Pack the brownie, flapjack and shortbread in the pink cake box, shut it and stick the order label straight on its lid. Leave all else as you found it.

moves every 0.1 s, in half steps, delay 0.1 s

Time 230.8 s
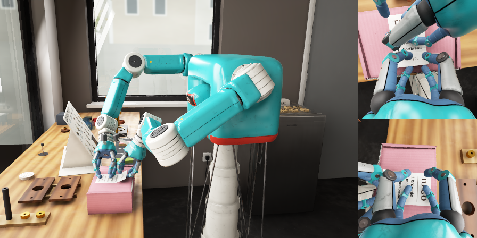C514 R433618503512569429423552538039t500474624i526500623m500526622r473500623e449522578 L450619511456590501437468571030t500521623i522500623m500478623r478500623e492566441

L499498501
L497498500
hold
Rm500517503
hold
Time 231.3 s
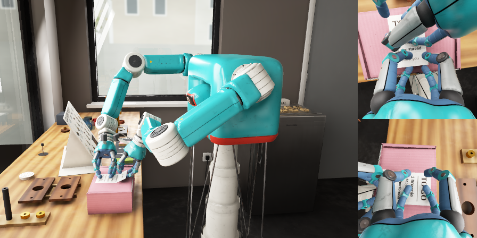C514 R433618503512569429423552538039t500474624i526500623m500526623r473500624e449522578 L450619511456590501438468571030t500521623i522500623m500478623r478500623e492566441

Rr496500501
L504498498499498504500
L517494494499490518500e514520497
L532486484499488530500t500502500i501500500m500499500r499500500e524526484
Rm500518503 L542474468501494537500
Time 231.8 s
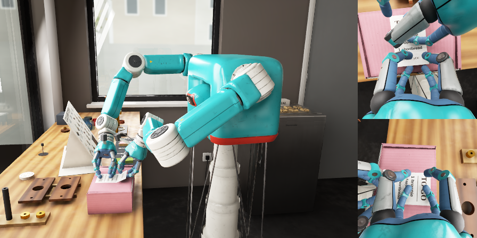C514 R433618503512569429423552538039t500474624i526500623m500526623r473500624e449522578 L452618510448585499437463569030t500521623i522500623m500478623r478500623e495569439

R503502503500504500500r496500500 L541458445502506535500t500506500i506500500m500494500r494500500
R513490504500512500500 L536444419499524527500m500495500
R527482506501514499500r498500500 L520438398498532517500t500505500i506500500m500495500r494500500
R547482509501510499500m500512501r502500499 L500440387499526510500t500507500i508500500m500492500r492500500
R560490507500506500500m500505500r503500499 L485446386500516503500t500505500i506500500m500494500r495500500
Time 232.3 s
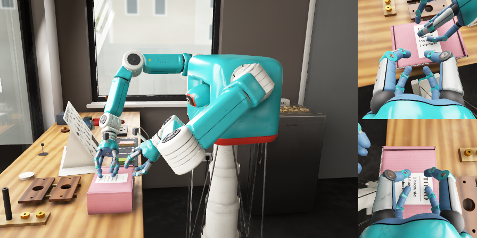C514 R435616503507570429426551543050t500474624i526500623m500537626r470500624e448521583 L460607493430571507457450575041t500528623i527500623m500473623r473500623e504561418

R551502505m500496499 L475450390500510500500t500510500i510500500m500489500r490500500
R534512505m500488498r502500500 L474456400500508500500t500504500i505500500m500495500r495500500
R516518501m500486497 L480466423500506500500t500508500i508500500m500492500r491500500
R507518501m500488498 L488478452500504500500i506500500r494500500
R503510500m500493499 L495490479
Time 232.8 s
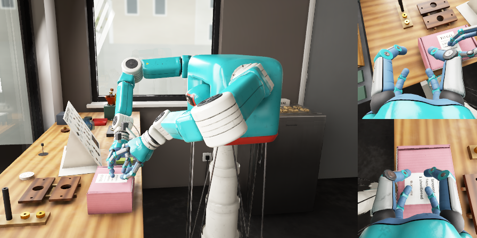C514 R445617504505570429427551545044t500474624i526500623m500531624r473500623e446530595 L455595467430570515466449579061t500537624i537500623m500463624r463500623e522536396

R501506501m500496499
Rm500498500
Rm500500501r497500501
R500494500m500501501
R500478500m500502501r496500502
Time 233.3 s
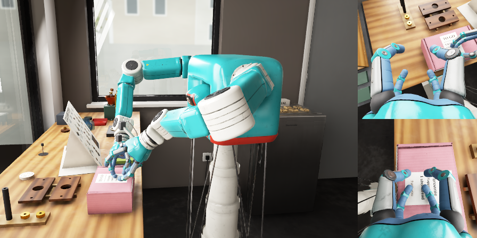C514 R446618504505570428427551545036t500474624i526500623m500523622r476500622e446531595 L454594464430570515467449579069t500541624i541500623m500459623r459500623e524534395

R500458511500504500500t500497499i503500500m500505500r494500501
R502442538500514500500t500497500m500505500r497500500
R504438565500524500500t500494500i505500500m500508500r496500500e505524624
R503444589499534499500t500495500i505500500r496500499e519534640
R502448599497540500500t500494500i506500500m500507500r495500500
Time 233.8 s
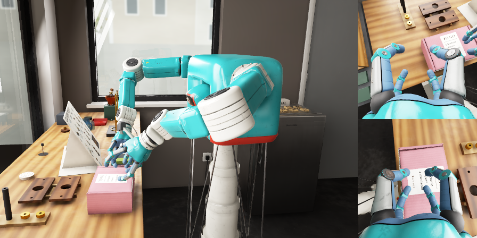C514 R445608512498570429432551552045t500471623i529500623m500528623r470500623e446530610 L454594464430570515467449579069t500541624i541500623m500459623r459500623e524534395

R502450602499540501500t500495500i506500500m500506500r494500500
R502450599500538500500t500495500i506500500m500506500r494500500
R505456593500536500500t500494500i506500500m500506500r494500500e543490588
R503462581500532500500t500495500i506500500m500506500r494500500
R501470559500524500500t500496500
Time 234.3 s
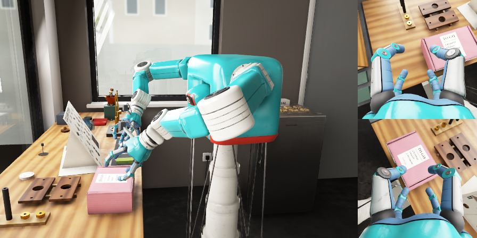C514 R445595539473570434454551573062t500462623i537500623m500537623r462500623e456534642 L454594464430570515467449579069t500541624i541500623m500459623r459500623e524534395

R501482537500514500500
R502490516
hold
hold
hold
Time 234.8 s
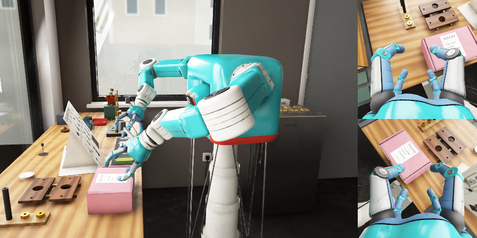C514 R445591548465570437463551578070t500458623i541500623m500541623r459500623e461532650 L454594464430570515467449579069t500541624i541500623m500459623r459500623e524534395

hold
hold
hold
hold
hold
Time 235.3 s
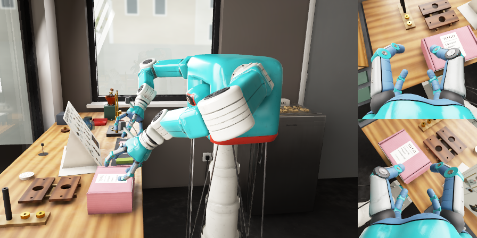C514 R445591548466570437463551578070t500458623i541500623m500541623r459500623e461532650 L454594464430570515467449579069t500541624i541500623m500459623r459500623e524534395

hold
hold
hold
hold
hold
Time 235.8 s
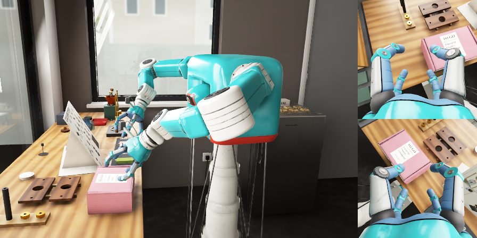C514 R445591548466570437463551578070t500458623i541500623m500541623r459500623e461532650 L454594464430570515467449579069t500541624i541500623m500459623r459500623e524534395

hold
hold
hold
hold
hold
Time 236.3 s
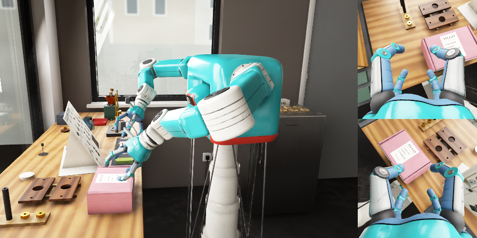C514 R445591548466570437463551578070t500458623i541500623m500541623r459500623e461532650 L454594464430570515467449579069t500541624i541500623m500459623r459500623e524534395

done
